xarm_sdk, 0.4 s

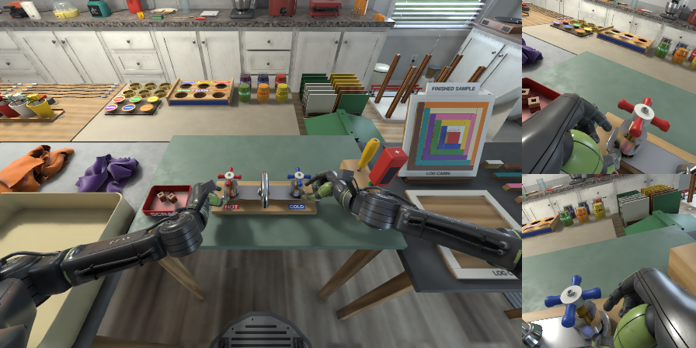R 479 -141 902, 27 69 -67, 93 -37 -1, 21, tips 15 18 124, 17 65 124, 7 43 74, -10 40 66, -22 39 59. L 455 112 902, 51 -54 -67, -73 -68 0, 12, tips 14 -32 122, 15 -75 125, 6 -43 75, -10 -40 66, -22 -39 59. Base. Head 0 48. Camera 100 1 1390, 67 0 -74, 0 -100 0
right.set_servo_cartesian([478.9, -140.8, 902.1, -179.5, -47.6, 68.2])
right.set_gripper_position(184)
right.move_thumb(15.1, 18.2, 124.4)
right.move_index(16.8, 64.5, 124.2)
right.move_middle(6.5, 43.4, 74.1)
right.move_ring(-10.3, 40.4, 65.9)
right.move_little(-21.7, 39.3, 59.1)
left.set_servo_cartesian([455.5, 111.9, 902.2, -179.6, -47.7, -47.1])
left.set_gripper_position(105)
left.move_thumb(13.9, -32.5, 122.0)
left.move_index(14.9, -75.5, 125.3)
left.move_middle(5.8, -43.2, 74.6)
left.move_ring(-10.2, -40.0, 66.0)
left.move_little(-21.8, -38.5, 59.1)
base.move(0.0, 0.0, 0.0)
head.move(-0.1, 48.1)

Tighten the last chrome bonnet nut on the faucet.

right.set_servo_cartesian([484.7, -120.4, 902.6, -179.4, -47.7, 75.8])
right.set_gripper_position(233)
right.move_thumb(15.1, 18.1, 124.4)
right.move_index(15.0, 75.5, 125.9)
right.move_middle(5.7, 43.4, 73.9)
right.move_ring(-9.9, 40.1, 65.5)
right.move_little(-21.5, 39.3, 58.6)
left.set_servo_cartesian([472.5, 93.1, 902.1, -179.7, -47.6, -34.1])
left.set_gripper_position(225)
left.move_thumb(14.8, -19.5, 124.2)
left.move_index(14.8, -75.0, 125.2)
left.move_middle(6.2, -43.7, 73.9)
left.move_ring(-10.3, -40.0, 66.0)
left.move_little(-21.5, -38.6, 59.1)
base.move(0.1, -0.8, 0.0)
